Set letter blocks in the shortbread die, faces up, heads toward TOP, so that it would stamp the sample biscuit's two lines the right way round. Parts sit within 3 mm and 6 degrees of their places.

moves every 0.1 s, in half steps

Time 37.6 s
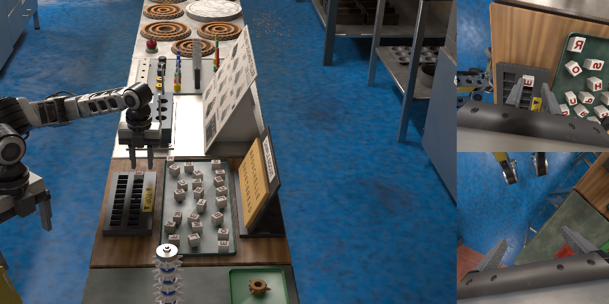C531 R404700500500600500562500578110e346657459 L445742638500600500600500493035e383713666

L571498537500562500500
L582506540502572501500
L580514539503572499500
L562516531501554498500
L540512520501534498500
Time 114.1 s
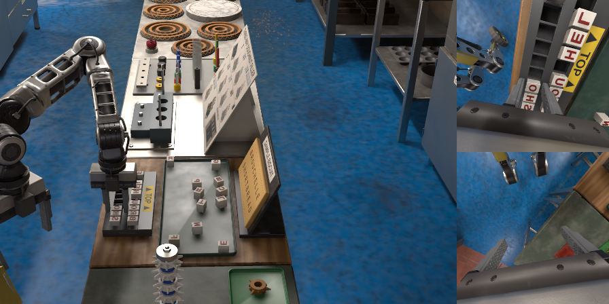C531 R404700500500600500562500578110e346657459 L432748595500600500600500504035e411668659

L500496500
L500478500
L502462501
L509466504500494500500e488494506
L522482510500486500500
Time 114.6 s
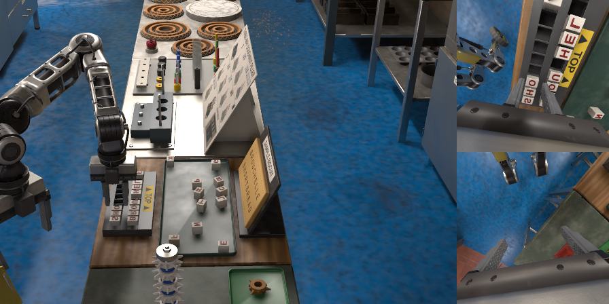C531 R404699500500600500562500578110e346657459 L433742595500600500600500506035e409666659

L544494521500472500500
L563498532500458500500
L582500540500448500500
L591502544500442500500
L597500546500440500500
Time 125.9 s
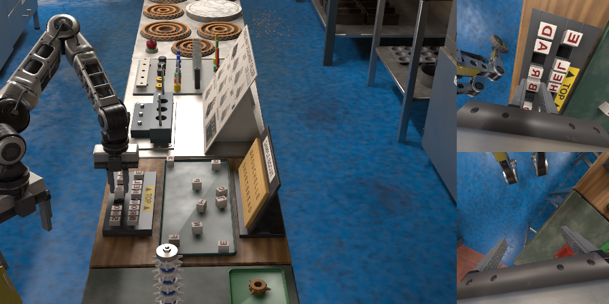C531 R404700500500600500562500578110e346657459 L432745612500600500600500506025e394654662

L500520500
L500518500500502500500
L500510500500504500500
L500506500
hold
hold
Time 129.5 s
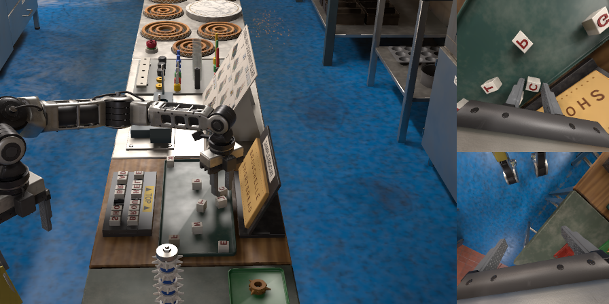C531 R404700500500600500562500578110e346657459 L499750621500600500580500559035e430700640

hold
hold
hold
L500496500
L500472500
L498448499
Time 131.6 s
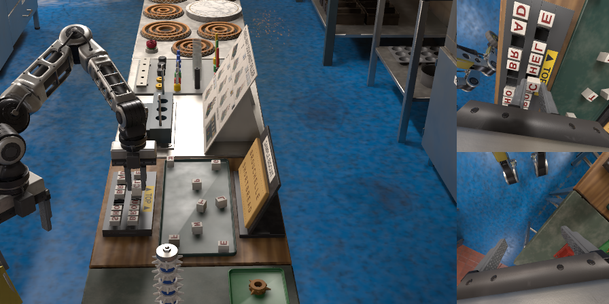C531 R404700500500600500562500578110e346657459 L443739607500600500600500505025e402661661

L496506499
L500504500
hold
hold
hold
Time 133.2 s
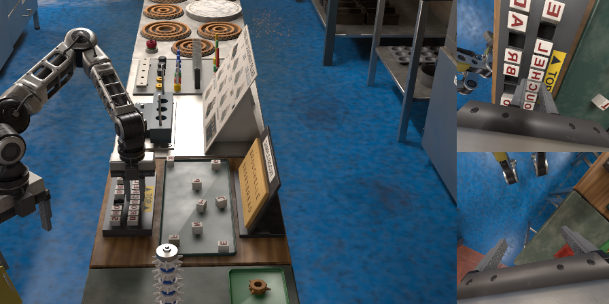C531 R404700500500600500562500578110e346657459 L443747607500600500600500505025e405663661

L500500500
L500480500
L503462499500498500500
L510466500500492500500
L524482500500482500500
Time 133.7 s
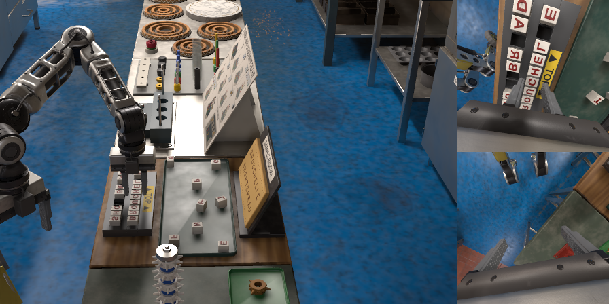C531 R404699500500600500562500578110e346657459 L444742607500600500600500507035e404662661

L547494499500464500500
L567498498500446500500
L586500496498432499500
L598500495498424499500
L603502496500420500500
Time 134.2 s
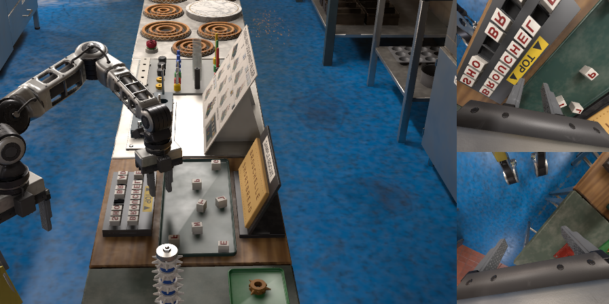C531 R404699500500600500562500578110e346657459 L462741606500600500584500555035e414673658

L600506496500420500500
L590512497500426500500
L578514496501436498500
L558512497501454498500
L537506499501472498500
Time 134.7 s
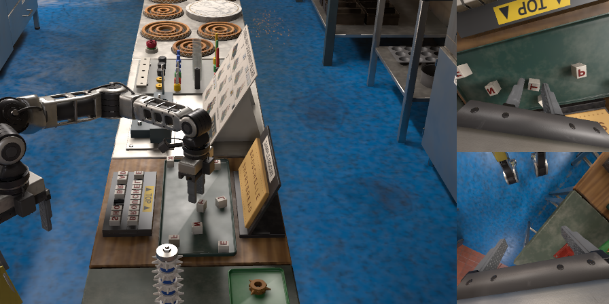C531 R404700500500600500562500578110e346657459 L484744605499600500537501593035e426697646

L517504500
L506504499
L501504498499500497500
L500502500
hold
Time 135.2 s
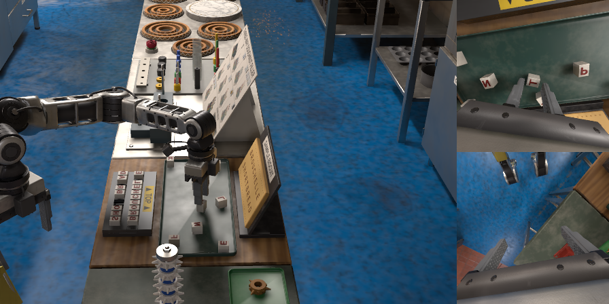C531 R404700500500600500562500578110e346657459 L486745605500600500532500595035e427698645

hold
L500514500
L500526500
L500524500
L500514500500500500465
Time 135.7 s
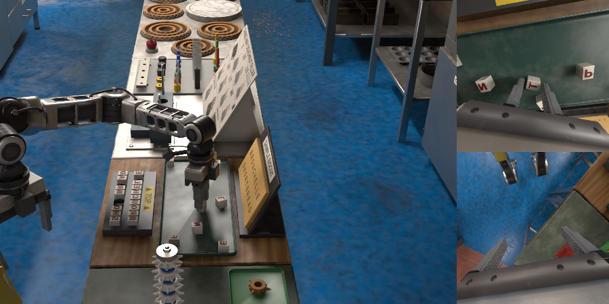C531 R404700500500600500562500578110e346657459 L486749605500600500532500595035e426699645

hold
hold
hold
L500498500
L500476500
L499450502500498500500
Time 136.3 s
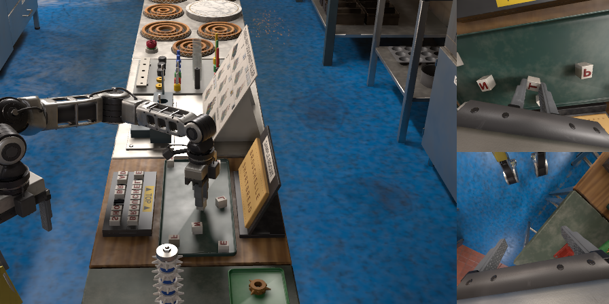C531 R404700500500600500562500578110e346657459 L486746605500600500532500595025e426698645

L490444500500490500500
L476458500500476500500
L454478502500454500500
L433492502500432500500
L414498501499412502500
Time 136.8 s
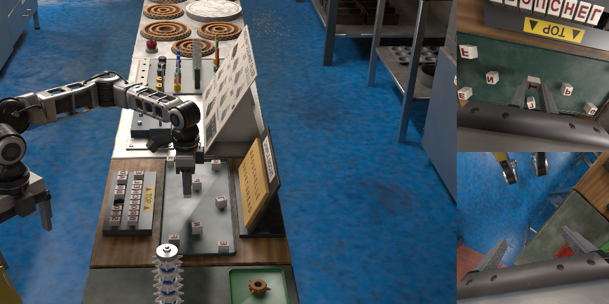C531 R404700500500600500562500578110e346657459 L475738605501600501492499600025e422689652

L402500500497400501500e446392543
L397502501497394501500
L396502503497394501500
L396502503497394501500
L398502503497394501500
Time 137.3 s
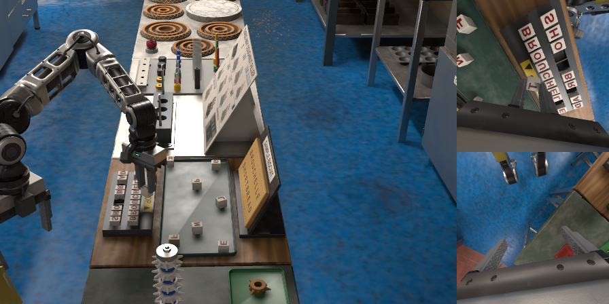C531 R404700500500600500562500578110e346657459 L448739606501600500414500551025e407663660

L407502501497404501500
L421502501499418502500
L444502500499440502500
L466502500499462502500
L484504501500482500500
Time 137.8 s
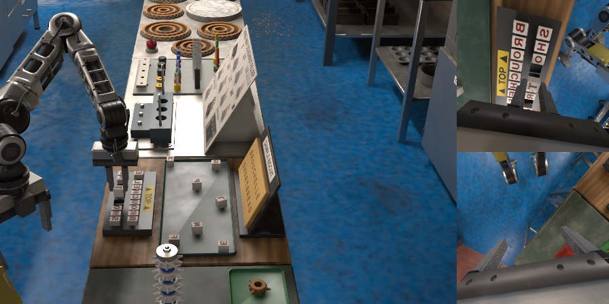C531 R404700500500600500562500578110e346657459 L432739606500600500400500496025e397652660

L497506501
hold
L500502500
hold
hold
L500514500
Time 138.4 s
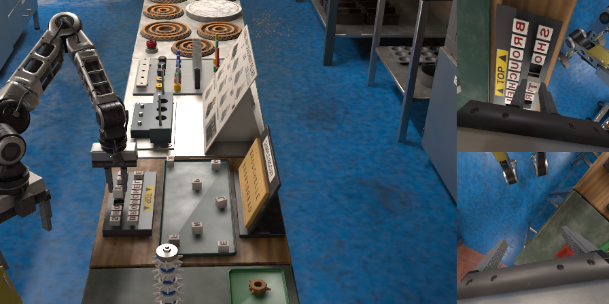C531 R404700500500600500562500578110e346657459 L432740606500600500400500496025e397652660

L499526502
L499528502500496500500
L500522500
L500520500
L500518500500504500500
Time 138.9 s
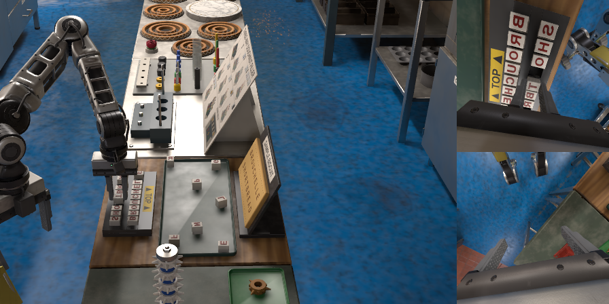C531 R404700500500600500562500578110e346657459 L432747606501600500400501494025e400654660

L500510500
hold
hold
L500506500499500502510
L500502500
L500484500500500500500
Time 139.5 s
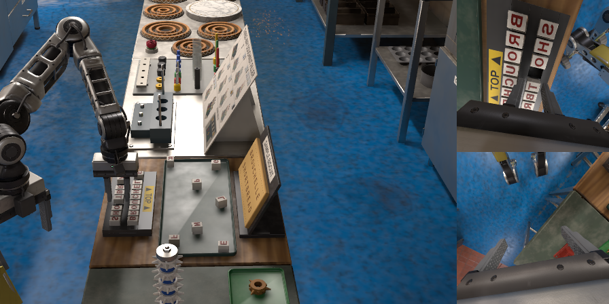C531 R404700500500600500562500578110e346657459 L432747606499600500400499495035e401655660

L501464503
L505466511501508498500
L513482524500520500500
L527494545500538500500
L536498567500556500500
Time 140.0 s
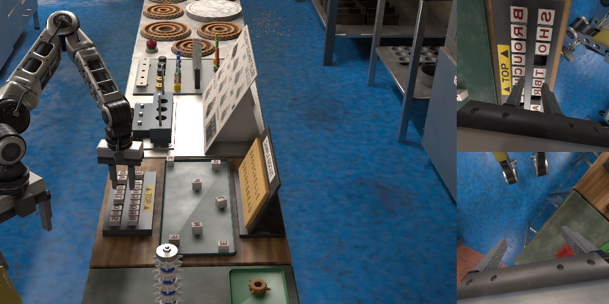C531 R404700500500600500562500578110e346657459 L436741613500600500401500515035e395651660

L547500586500572500500e472506512
L553500595502580501500e476516517
L555500599502584501500
L554500601502586501500
L556506602500588500500
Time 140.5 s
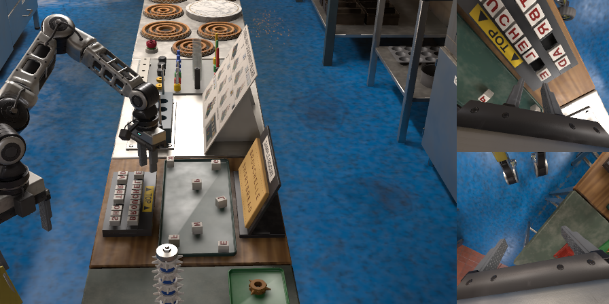C531 R404700500500600500562500578110e346657459 L450741639500600500437500578035e390655664

L555510599500586500500
L549512590503578499500
L542512576503568499500
L530508555503550499500
L518506534501530498500
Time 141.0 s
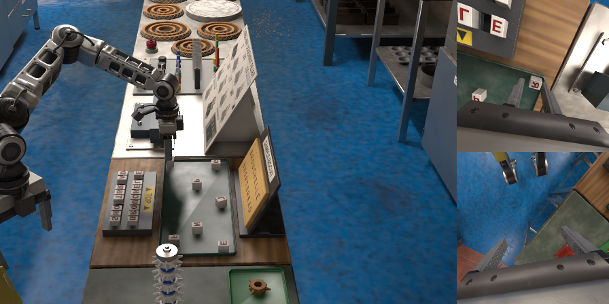C531 R404700500500600500562500578110e345657459 L461744659500600500490500600035e394663666

L509506516501514498500
L504506505
hold
L500502500500500500500
hold
hold
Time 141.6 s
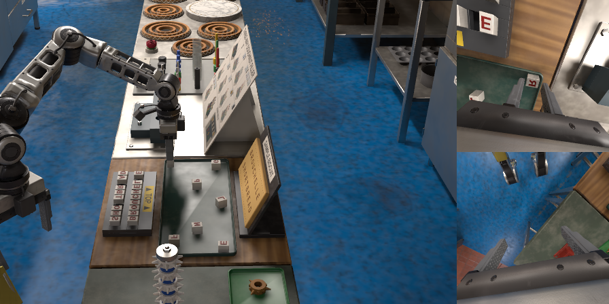C531 R404700500500600500562500578110e346657459 L462745660500600500494500600035e395664666

L501512498
L500526500
L500524500
L500514500500500500465
hold
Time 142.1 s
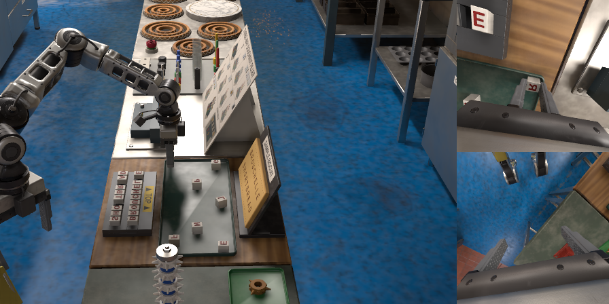C531 R404700500500600500562500578110e346657459 L462749660500600500494500600025e396665666

hold
hold
L500496500
L500474500
L498448499500502500500
L494446488500510500500
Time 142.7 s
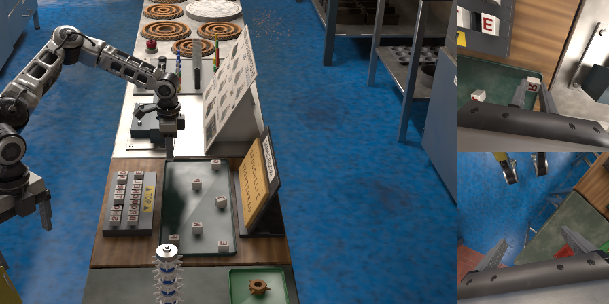C531 R404700500500600500562500578110e346657459 L461742660500600500496500600025e394663666

L487458474500520500500
L477478450500538500500
L465492427500556500500
L454500405500572500500
L448500393500580500500
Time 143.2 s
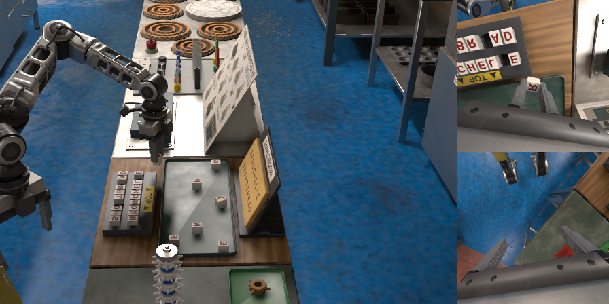C531 R404700500500600500562500578110e346657459 L453738641501600500542499591025e389660666

L445500386501584503500
L447502387501586503500
L447504387499586502500e520518502
L445502389497584501500e533528498
L450502400500576500500
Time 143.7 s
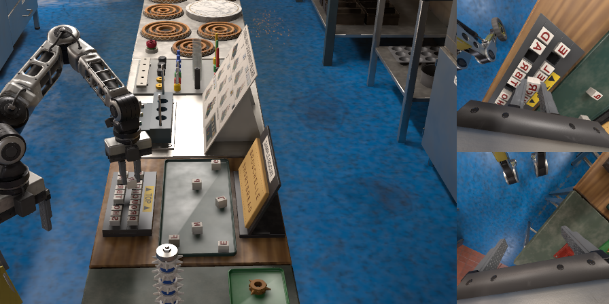C531 R404699500500600500562500578110e346657459 L438739612500600500594500535025e393663666

L458502413500564500500
L470502438499546502500
L482502463499528502500
L493504483500514500500
L497506493
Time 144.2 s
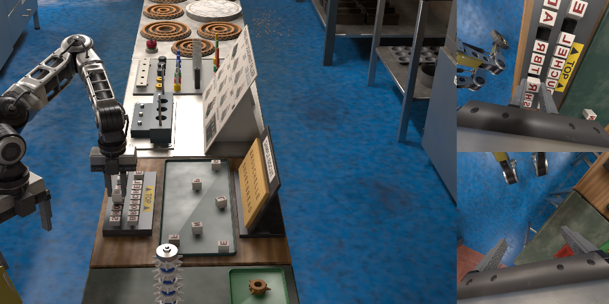C531 R404700500500600500562500578110e346657459 L432740600500600500600500504025e402668664

L500504500
hold
hold
hold
L500516500
L500530500
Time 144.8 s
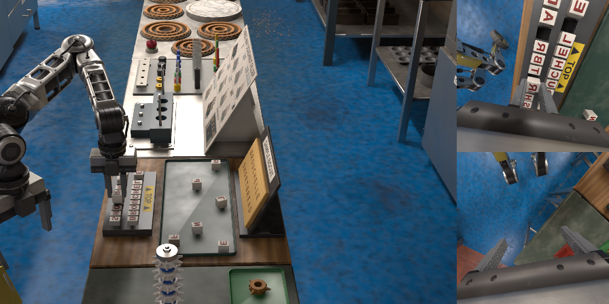C531 R404700500500600500562500578110e346657459 L432741600500600500600500504025e403669664

L500530500500498500500
L500522500500496500500
L500518500
L500516500500502500500
L500510500
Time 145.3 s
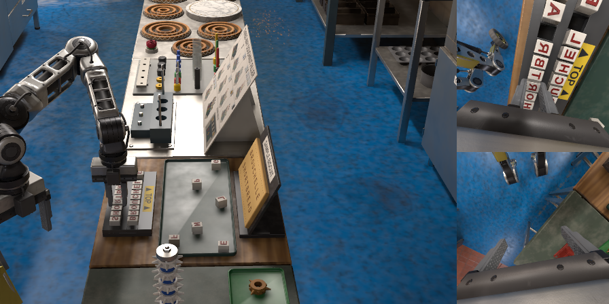C531 R404700500500600500562500578110e346657459 L432747600500600500600500505025e405670663

L500504500
hold
hold
L500504500500500500510
L500500500
L500482500
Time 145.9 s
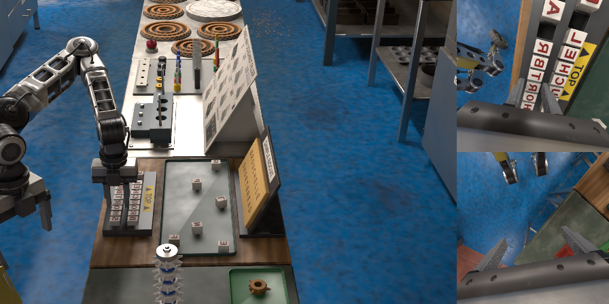C531 R404700500500600500562500578110e346657459 L432747600500600500600500505035e405670663

L501462498
L511466495
L525480488
L550492474
L572498460
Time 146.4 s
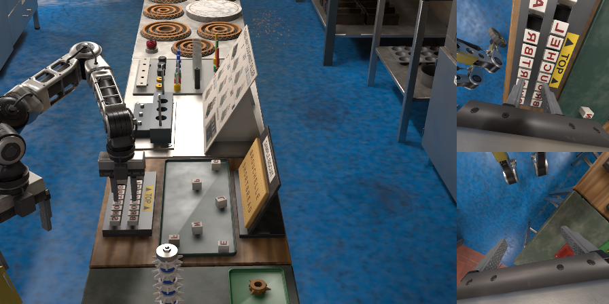C531 R404699500500600500562500578110e346657459 L440741596500600500600500505035e408672662

L591500449500502500500
L603500443
L610500440
L610500440501502498500e570572417
L610500440e563558405
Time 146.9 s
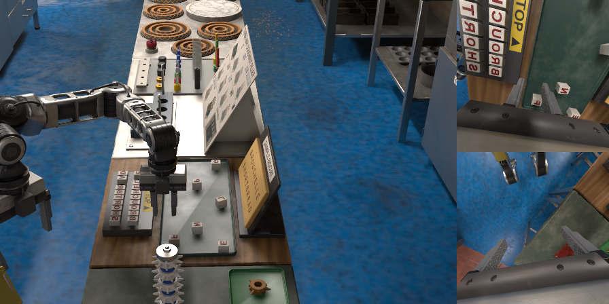C531 R404700500500600500562500578110e346657459 L467741581499600500600501503035e428694644

L610500440499502497500e557540401
L608506439
L609510442499502497500
L600512448
L585510454502502497500
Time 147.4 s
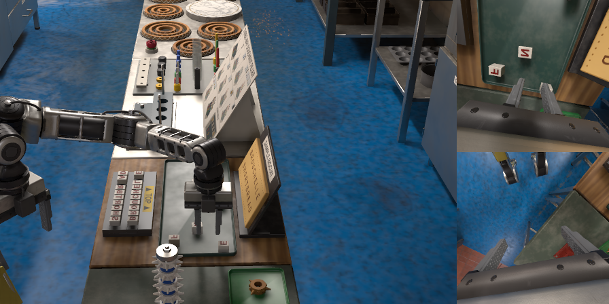C531 R404700500500600500562500578110e346657459 L494744566499600500600501502035e441701616

L562506467
L540504481
L522504493499500497500
L508504498
hold
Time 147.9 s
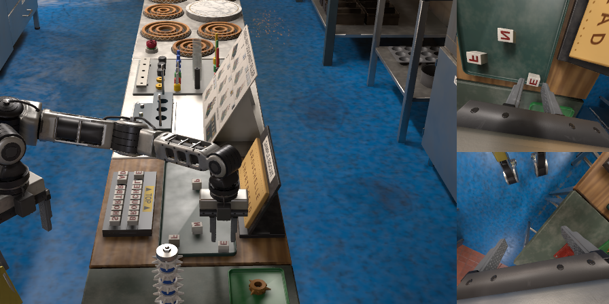C531 R404700500500600500562500578110e346657459 L501745562500600500600500501035e443699603

L502502501
hold
hold
L500514500
L502526501500502500500
L502524501
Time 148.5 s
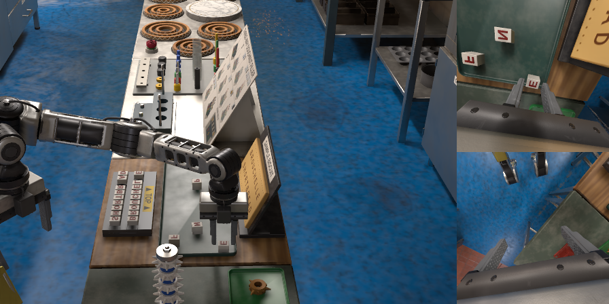C531 R404700500500600500562500578110e346657459 L501748562500600500600500500035e443700603

L500512500500502500465
L500504500500500500500
hold
hold
L500498500
L499474502
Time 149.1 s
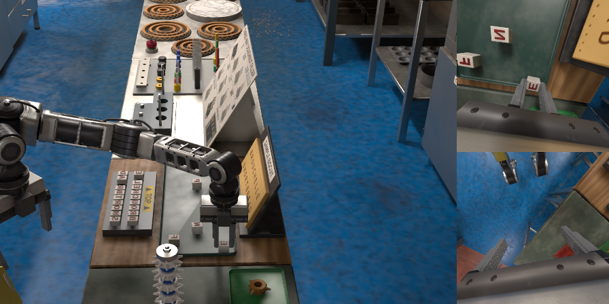C531 R404700500500600500562500578110e346657459 L501749562500600500600500500025e442700603

L499448502
L490444508
L477460518
L458480539
L437494556500498500500
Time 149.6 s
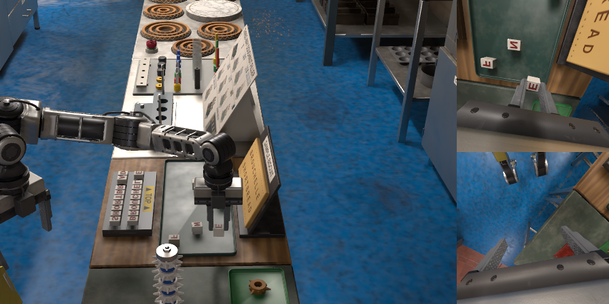C531 R404700500500600500562500578110e346657459 L496739566500600500600500500025e442698611

L419500571e465504617
L409500578e455484625
L406502583499498502500
L403502584
L403502584
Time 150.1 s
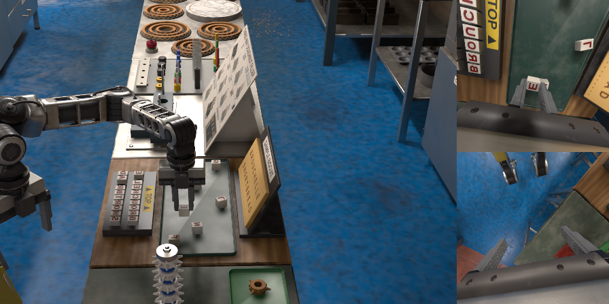C531 R404700500500600500562500578110e346657459 L473739587501600500600499502025e429694643

L403502584501498503500
L403502584
L403500584
L405502585
L407502581499498502500e384418537
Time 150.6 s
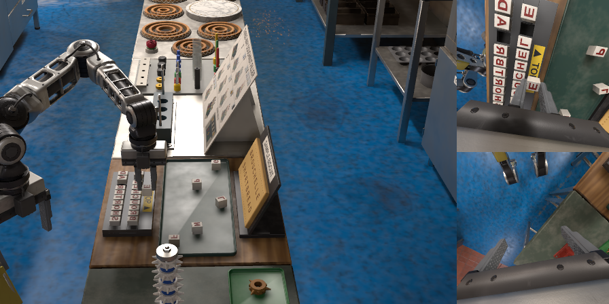C531 R404700500500600500562500578110e346657459 L448739609501600501600499503025e403669663

L414502574
L427502564499498502500
L448502547
L468502529
L485504514
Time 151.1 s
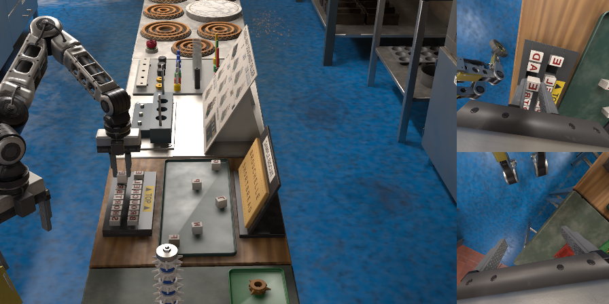C531 R404700500500600500562500578110e346657459 L432739624500600500600500504025e380657667

L495506504
hold
hold
hold
L503514499
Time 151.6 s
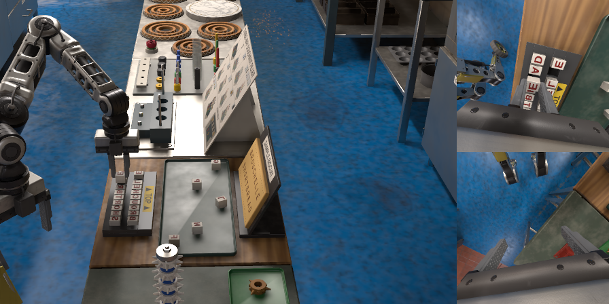C531 R404700500500600500562500578110e346657459 L431740624500600500600500504025e380657667

L501526498
L500528500500498500500
L500522500500496500500
L500518500500498500500
L500516500500502500500
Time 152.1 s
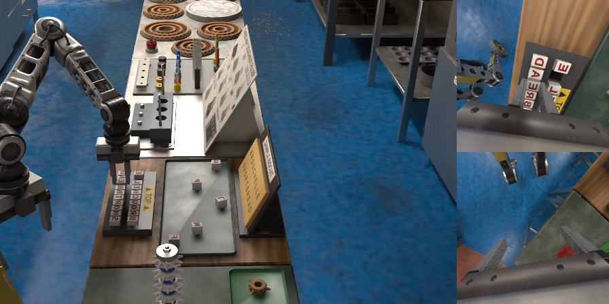C531 R404700500500600500562500578110e346657459 L431746624500600500600500506025e384658667

L500510500
L500506500500502500500
hold
hold
L500506500500500500510
L500502500
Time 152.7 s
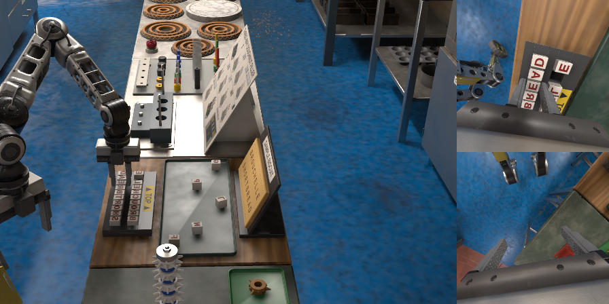C531 R404700500500600500562500578110e346657459 L431747624500600500600500505035e384658667

L500482500
L502462501
L513466499500498500500
L531482494500494500500
L558496487500490500500
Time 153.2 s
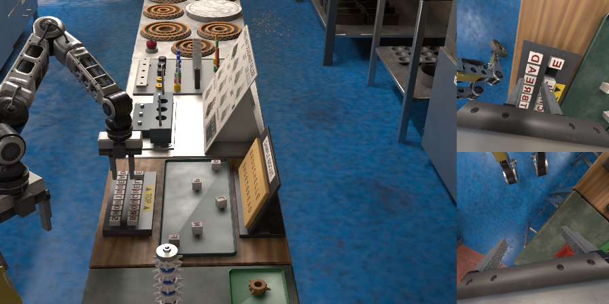C531 R404699500500600500562500578110e346657459 L434741624500600500600500507035e384658667

L586500482500486500500
L609500476500482500500e591556488
L623500473500478500500
L629500472501478498500
L629500472501478498500
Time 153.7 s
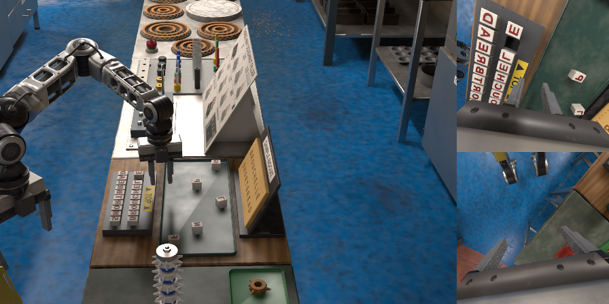C531 R404700500500600500562500578110e346657459 L462741617499600500597501523035e408673662

L629504472499478497500
L628510474499478497500
L616512476501478498500
L600510479501482498500
L571508486501488498500
